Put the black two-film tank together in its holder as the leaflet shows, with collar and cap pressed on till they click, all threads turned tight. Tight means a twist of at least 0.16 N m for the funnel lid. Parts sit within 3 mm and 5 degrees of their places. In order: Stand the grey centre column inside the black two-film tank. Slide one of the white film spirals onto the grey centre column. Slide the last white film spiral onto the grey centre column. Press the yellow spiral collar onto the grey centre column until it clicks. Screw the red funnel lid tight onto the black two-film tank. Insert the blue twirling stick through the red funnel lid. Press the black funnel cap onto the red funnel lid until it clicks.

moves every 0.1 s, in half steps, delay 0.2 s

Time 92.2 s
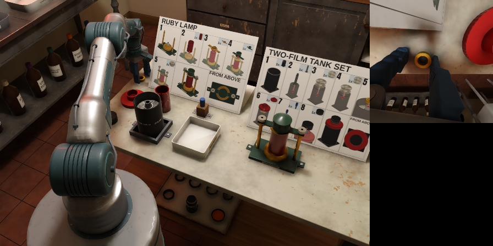C544 R441736562498600497433496426044e440633476

hold
hold
R500498497
R500494497
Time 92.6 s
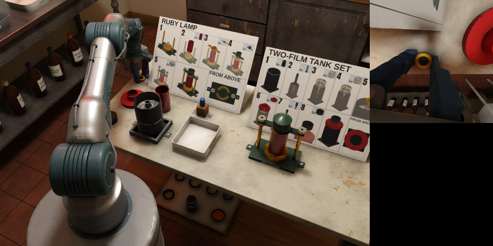C544 R441736562498600497433496426034e440633476

R500478497
R500456497
R501428496
R501406496
R504392491
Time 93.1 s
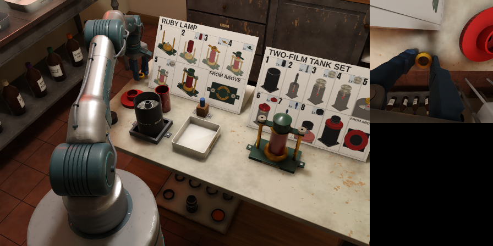C544 R441728562498600497433496426034e440628475

R505390479
R511400454
R514416429
R520438406
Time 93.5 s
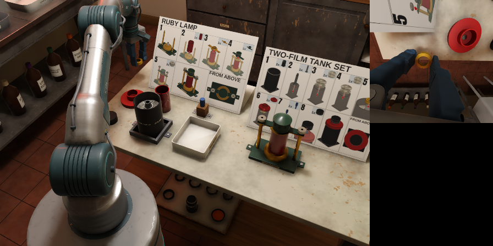C544 R442707558498600498433497426034e441613468

R521458395
R523468389
R523470389497502500500
R523470389
